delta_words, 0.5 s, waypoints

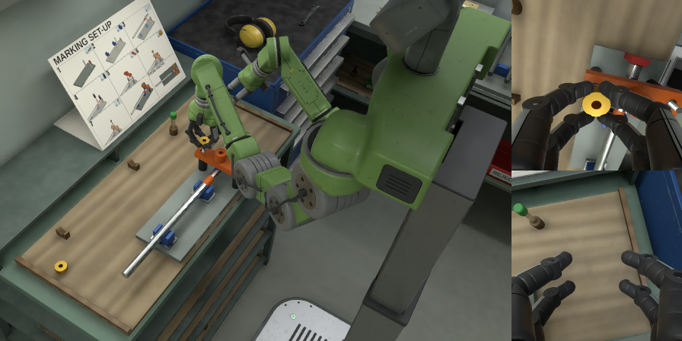R 56 1134 1318, -37 87 32, 65 0 76, 52, tips 19 -34 146, 18 35 147, -18 34 146, -18 -34 146. L -37 1163 1127, 0 100 0, 95 0 -33, 5, tips 19 9 146, 18 -11 146, -18 -10 146, -18 8 146. Base. Camera 1315, 7 75 66, 100 -10 0

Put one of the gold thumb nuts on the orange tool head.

R right 0 tipaway 0t500500500i500500500m500500500r500500500 L left 1 down 1 close 5t499490495i501516493m501513495r501487494 B500500500
